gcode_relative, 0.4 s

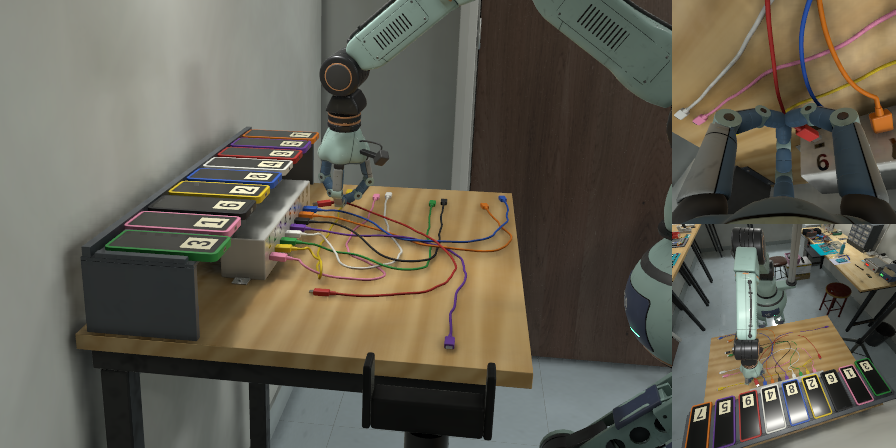R 540 -178 31, 2 -14 -99, 90 44 -4, 0, tips 0 -6 134, 8 5 133, -6 3 133. Base. Camera 321 1302 474, 15 -94 -31, -99 -16 1

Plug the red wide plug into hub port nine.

G91 G1 X4.4 Y-4.0 Z-1.4 A3.1 B-1.1 C1.6 S0.0
